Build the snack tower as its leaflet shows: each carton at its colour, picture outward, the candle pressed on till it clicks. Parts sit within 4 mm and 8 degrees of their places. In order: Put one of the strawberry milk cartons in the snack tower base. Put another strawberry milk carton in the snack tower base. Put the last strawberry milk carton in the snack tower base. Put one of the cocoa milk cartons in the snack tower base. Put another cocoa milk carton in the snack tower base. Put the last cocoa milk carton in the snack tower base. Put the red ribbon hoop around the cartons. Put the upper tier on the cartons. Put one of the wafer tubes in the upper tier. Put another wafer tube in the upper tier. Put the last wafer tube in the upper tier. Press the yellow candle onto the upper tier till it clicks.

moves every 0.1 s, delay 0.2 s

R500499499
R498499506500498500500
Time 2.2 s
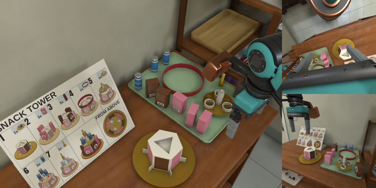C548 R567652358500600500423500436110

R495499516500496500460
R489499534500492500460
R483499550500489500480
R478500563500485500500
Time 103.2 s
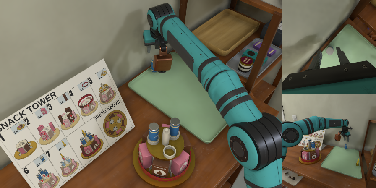C548 R514699489495594534599500516047

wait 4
R499498498
hold
hold
R500498498
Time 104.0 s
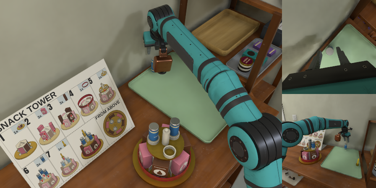C548 R514700489495594534599500516047

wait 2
R500510498
R500522499
R500530499
R500529499
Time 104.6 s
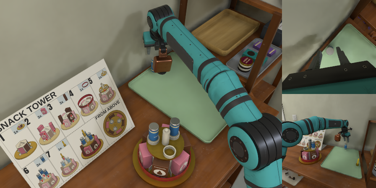C548 R514703489495594534599500516047

R500522498
R500513498
R500506498
hold
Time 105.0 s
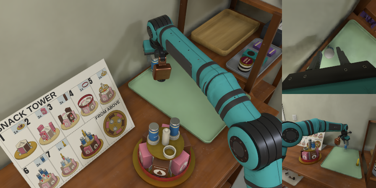C548 R514712489495594534599500516047

hold
R500498499500500501479
hold
hold
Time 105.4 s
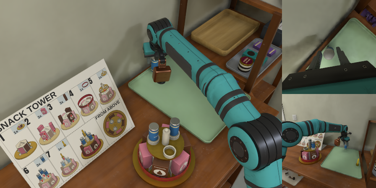C548 R514713489495594534599500516047

hold
hold
R500498498500500499495
hold
hold
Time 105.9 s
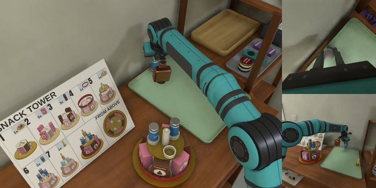C548 R514713489494594534599500516030

R499498499
hold
R500496499
R500487499
R500475499
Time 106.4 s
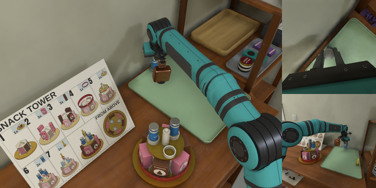C548 R514713489495594534599500516030

R500459499
R500447498
R500435499
R500428498
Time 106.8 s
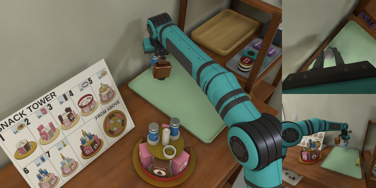C548 R514701489495594534599500516030

R500425493
R501425485
R502429472
R503436458
